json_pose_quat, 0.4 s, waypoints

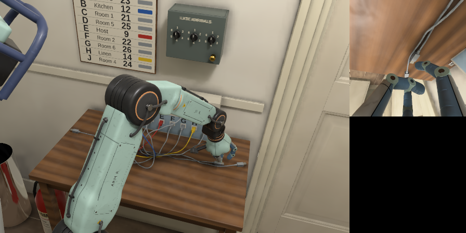R 486 -294 53, 30 -24 -92, 95 1 31, 37, tips 0 25 111, 23 13 147, -23 14 147. Base. Camera -409 -289 843, 80 17 -57, 24 -97 6
{"arm": {"position": [0.486, -0.294, 0.053], "rotation": [0.192, 0.705, 0.682, 0.025], "gripper": 0.037, "thumb": [0.000, 0.025, 0.111], "index": [0.023, 0.013, 0.147], "middle": [-0.023, 0.014, 0.147]}, "base": [0.000, 0.000, 0.000]}

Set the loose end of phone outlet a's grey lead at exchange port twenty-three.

{"arm": {"position": [0.491, -0.284, 0.054], "rotation": [0.199, 0.851, 0.485, 0.024], "index": [0.024, 0.013, 0.147]}}
